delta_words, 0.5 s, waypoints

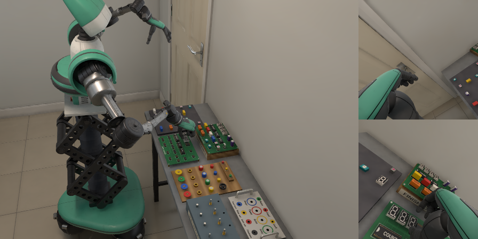R 66 1082 1340, 2 100 6, 96 -3 28, 19, tips 14 23 124, 15 71 125, 7 43 72, -10 40 64, -21 39 58. L -94 729 1718, 0 100 0, -96 0 -27, 96, tips 15 12 123, 21 -106 124, 4 -106 125, -13 -107 122, -28 -104 102. Base. Camera 1119, 1 59 81, 100 -2 0

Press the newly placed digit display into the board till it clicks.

R right 23 away 4 tipaway 1 open 1t500500500i500499500m500500502r500500502l500500500 L right 0 B500500500
